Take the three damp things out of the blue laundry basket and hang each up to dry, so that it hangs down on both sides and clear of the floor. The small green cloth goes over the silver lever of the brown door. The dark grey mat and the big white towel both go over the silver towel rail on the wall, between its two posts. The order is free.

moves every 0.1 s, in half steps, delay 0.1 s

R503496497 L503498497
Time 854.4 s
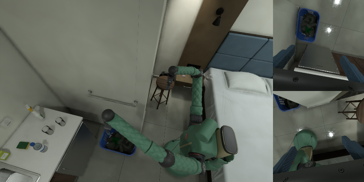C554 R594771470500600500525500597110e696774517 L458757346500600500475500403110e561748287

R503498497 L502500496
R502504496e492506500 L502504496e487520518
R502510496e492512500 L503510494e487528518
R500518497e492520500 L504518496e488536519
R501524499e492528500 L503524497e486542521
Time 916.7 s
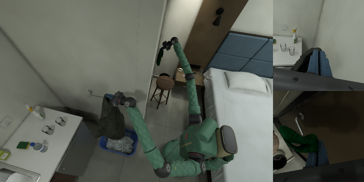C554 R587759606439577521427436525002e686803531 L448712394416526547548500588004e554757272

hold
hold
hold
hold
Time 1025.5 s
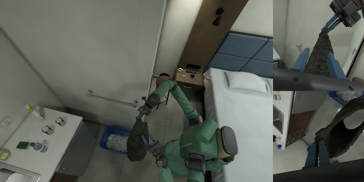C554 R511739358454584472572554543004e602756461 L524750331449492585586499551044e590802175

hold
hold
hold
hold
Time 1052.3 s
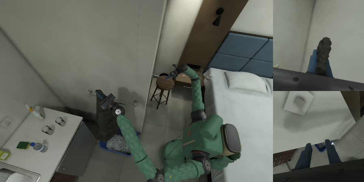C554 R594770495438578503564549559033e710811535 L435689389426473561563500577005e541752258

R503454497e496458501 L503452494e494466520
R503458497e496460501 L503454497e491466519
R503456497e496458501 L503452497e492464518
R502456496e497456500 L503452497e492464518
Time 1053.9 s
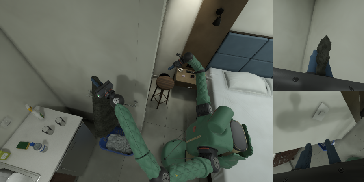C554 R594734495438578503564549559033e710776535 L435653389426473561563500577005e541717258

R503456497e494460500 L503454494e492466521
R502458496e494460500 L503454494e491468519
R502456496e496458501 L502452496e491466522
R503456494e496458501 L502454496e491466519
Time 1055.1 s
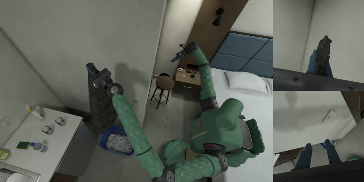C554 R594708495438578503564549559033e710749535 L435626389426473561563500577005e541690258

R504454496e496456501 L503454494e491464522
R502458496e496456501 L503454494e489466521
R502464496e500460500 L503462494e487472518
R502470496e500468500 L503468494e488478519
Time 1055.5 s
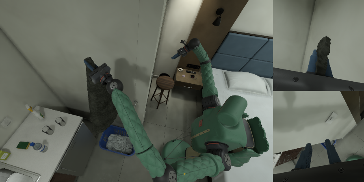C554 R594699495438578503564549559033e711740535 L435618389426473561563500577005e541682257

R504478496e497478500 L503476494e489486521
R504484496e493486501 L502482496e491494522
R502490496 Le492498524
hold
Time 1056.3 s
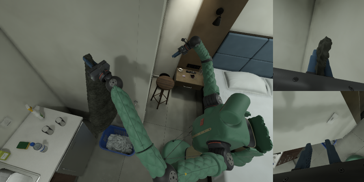C554 R594696495438578503564549559033e711738535 L435615389426473561563500577005e541679257

hold
hold
R503494497 L504492496
R503488497e494488500 L504484496e492498524
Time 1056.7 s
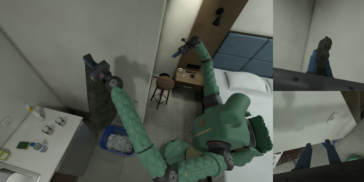C554 R594696495438578503564549559033e711738535 L435615389426473561563500577005e541679257

R502474496e494474500 L503470494e491484522
R503458494e493460501 L503454494e491468522
R503448494e491452503 L505444493e493458525
R504442496e487450501 L505440493e496454528
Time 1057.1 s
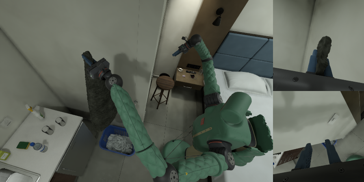C554 R594690495438578503564549559033e711731535 L435609389426473561563500577005e541672257

R504446496e490454501 L503448494e492462527
R502456496e493456501 L503452497e491464525
R502456496e493456501 L500452497e491464525
R502452496e493454501 L502448496e492462524
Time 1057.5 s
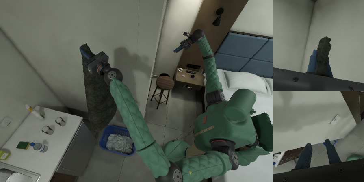C554 R594680495438578503564549559033e710721535 L435599389426473561563500577005e541662258

R504456496e496458501 L503454494e491466522
R504454496e496456501 L505452493e491466522
R503460494e496458501 L505456493e491468522
R503468494e500464500 L503466494e488474519
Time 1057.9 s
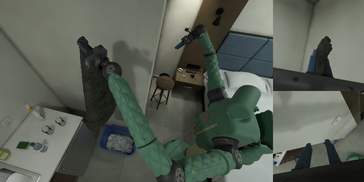C554 R594671495438578503564549559033e711712535 L435590389426473561563500577005e541654257

Re500478500 L504480496e485490519
Le486504521
R503496497
hold
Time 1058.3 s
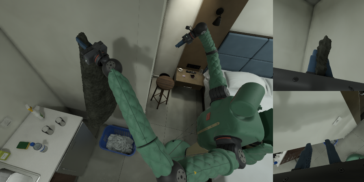C554 R594669495438578503564549559033e712710535 L435587389426473561563500577005e540652257

hold
hold
hold
hold
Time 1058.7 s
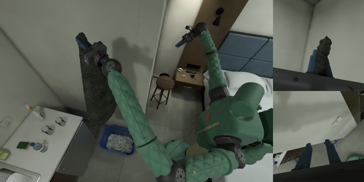C554 R594668495438578503564549559033e711710535 L435587389426473561563500577005e540652257

hold
hold
hold
L502494496
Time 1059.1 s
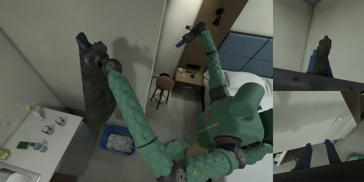C554 R594668495438578503564549559033e711710535 L435587389426473561563500577005e540652257

hold
hold
hold
hold
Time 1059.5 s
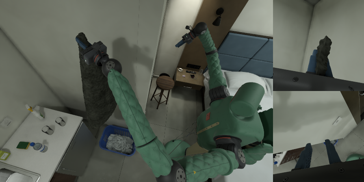C554 R594668495438578503564549559033e711710535 L435587389426473561563500577005e540652257

hold
hold
hold
hold
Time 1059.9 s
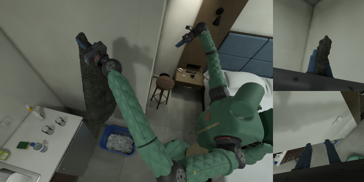C554 R594668495438578503564549559033e711710535 L435587389426473561563500577005e540652257

hold
hold
hold
hold
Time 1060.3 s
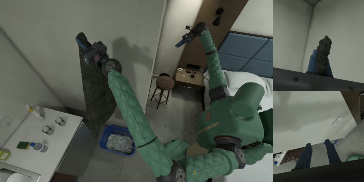C554 R594668495438578503564549559033e711710535 L435587389426473561563500577005e540652257

hold
hold
hold
hold
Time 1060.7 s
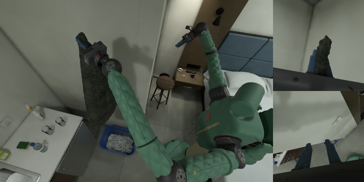C554 R594668495438578503564549559033e711710535 L435587389426473561563500577005e540652257

hold
hold
hold
hold
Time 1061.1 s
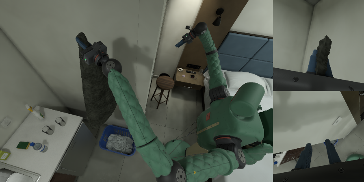C554 R594668495438578503564549559033e711710535 L435587389426473561563500577005e540652257

hold
hold
hold
hold
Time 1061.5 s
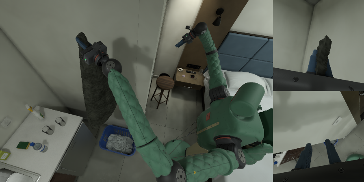C554 R594668495438578503564549559033e711710535 L435587389426473561563500577005e540652257

hold
hold
hold
hold
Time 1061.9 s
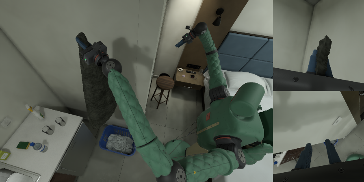C554 R594668495438578503564549559033e711710535 L435587389426473561563500577005e540652257

hold
hold
hold
hold
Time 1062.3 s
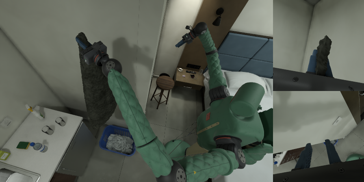C554 R594668495438578503564549559033e711710535 L435587389426473561563500577005e540652257

hold
hold
hold
hold
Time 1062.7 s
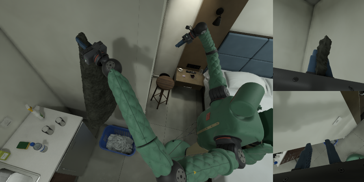C554 R594668495438578503564549559033e711710535 L435587389426473561563500577005e540652257

hold
hold
hold
hold
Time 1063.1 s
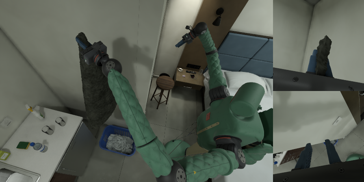C554 R594668495438578503564549559033e711710535 L435587389426473561563500577005e540652257

hold
hold
hold
hold
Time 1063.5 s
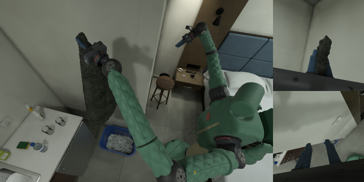C554 R594668495438578503564549559033e711710535 L435587389426473561563500577005e540652257

hold
hold
hold
hold
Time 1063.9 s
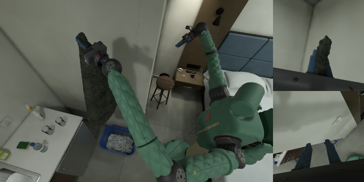C554 R594668495438578503564549559033e711710535 L435587389426473561563500577005e540652257

hold
hold
hold
hold
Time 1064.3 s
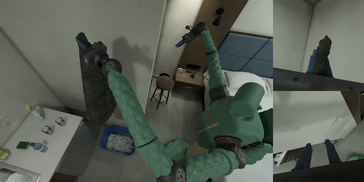C554 R594668495438578503564549559033e711710535 L435587389426473561563500577005e540652257

hold
hold
hold
hold
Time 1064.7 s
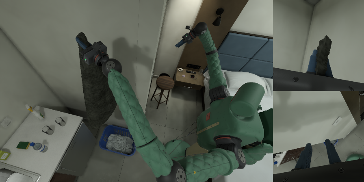C554 R594668495438578503564549559033e711710535 L435587389426473561563500577005e540652257

hold
hold
hold
hold
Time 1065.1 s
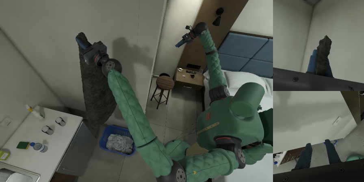C554 R594668495438578503564549559033e711710535 L435587389426473561563500577005e540652257

hold
hold
hold
hold
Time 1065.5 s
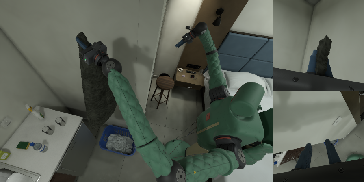C554 R594668495438578503564549559033e711710535 L435587389426473561563500577005e540652257

hold
hold
hold
hold
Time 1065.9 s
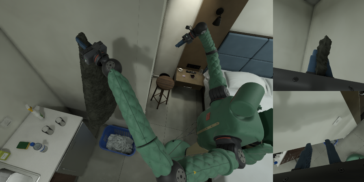C554 R594668495438578503564549559033e711710535 L435587389426473561563500577005e540652257

hold
hold
L501494510504504502500
L499496525507512505500
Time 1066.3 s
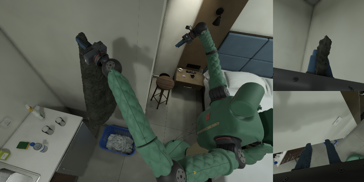C554 R594668495438578503564549559033e711710535 L435587390426472562564500577005e540652258

L496498542511518509500
L494498549512522510500
L495502554512526510500e460558575
L498498551512526510500e466554578
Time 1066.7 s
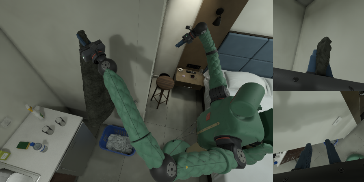C554 R594668495438578503564549559033e711710535 L433588401438464570575499566005e533661267

L501496548514526512500e471546584
L505494550514526512500e481528586
L506496554511522509500e490514592
L508490561512520508500e496506602
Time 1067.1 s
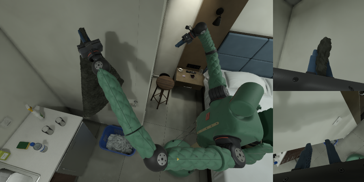C554 R594668495438578503564549559033e711710535 L432589412453456576585500552005e530667278

L505496570508512506500e499502610
L505500570504506504500
L506502565
L508498561503502500500
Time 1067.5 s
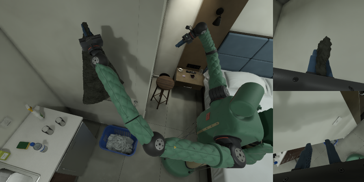C554 R594668496438578503564549559033e711710535 L433590428459452578588501547005e530668294

L511494558503502500500
L515496560504502502500
L513496559504502502500
R503496494 L512500563503504500500
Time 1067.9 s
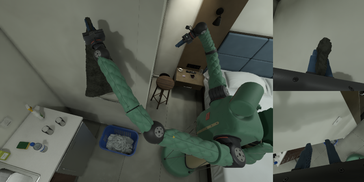C554 R594668495438578503564549559033e711710535 L434590442460451577589500546005e532667308

L513498567503504500500
L513500564503502500500
L512502551503502500500
L510502537
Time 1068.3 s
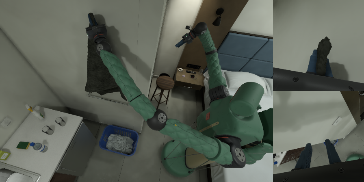C554 R594668496438578503564549559033e711710535 L435590456462450578590500544005e537664325

L508498512
hold
L506500486503502500500
L507504490
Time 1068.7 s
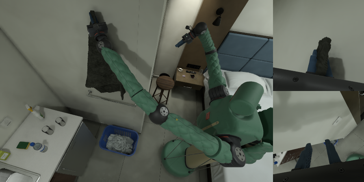C554 R594668495438578503564549559033e711709535 L435590459462450578590500544005e539664328

hold
hold
hold
hold
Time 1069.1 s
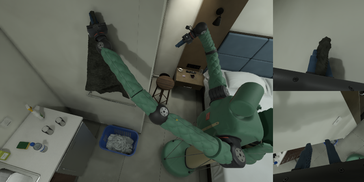C554 R594668495438578503564549559033e711710535 L436590459463450578590500543005e539664329

hold
L506500489
hold
hold
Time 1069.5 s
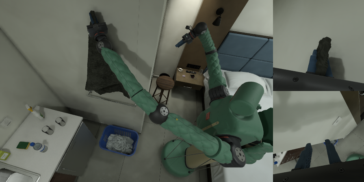C554 R594668495438578503564549559033e711709535 L435590459462450578590500543005e539664329

hold
hold
hold
hold
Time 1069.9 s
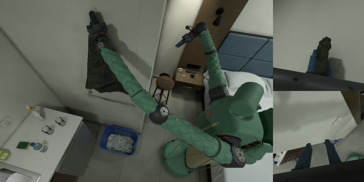C554 R594668495438578503564549559033e711709535 L435590459462450578590500543005e539664329

hold
hold
hold
L509502492
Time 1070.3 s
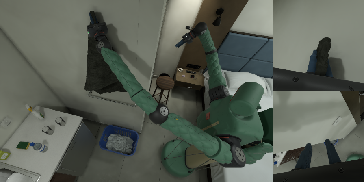C554 R594668495438578503564549559033e711709535 L435590459462450578590500543005e539664329

hold
hold
hold
hold
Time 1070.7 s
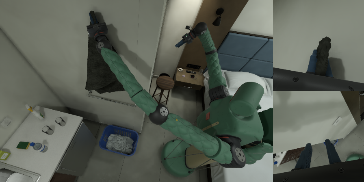C554 R594668495438578503564549559033e711709535 L435590459462450578590500543005e539664329

hold
hold
hold
hold
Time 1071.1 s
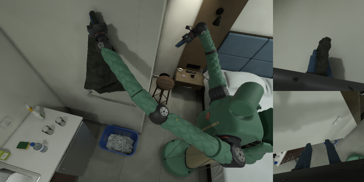C554 R594668495438578503564549559033e711709535 L436590459462450578590500543005e539664329

hold
hold
hold
hold
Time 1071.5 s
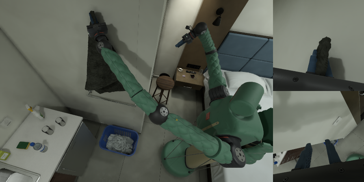C554 R594668495438578503564549559033e711709535 L436590459462450578590500543005e539664329

hold
hold
hold
hold
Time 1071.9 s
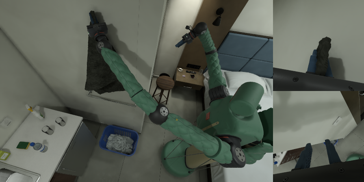C554 R594668495438578503564549559033e711709535 L436590459462450578590500543005e539664329

hold
hold
hold
hold
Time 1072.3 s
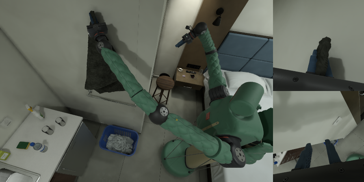C554 R594668495438578503564549559033e711709535 L435590459462450578590500543005e539664329

hold
hold
hold
hold
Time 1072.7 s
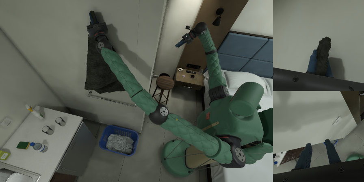C554 R594668495438578503564549559033e711709535 L436590459462450578590500543005e539664329

hold
hold
hold
hold
hold
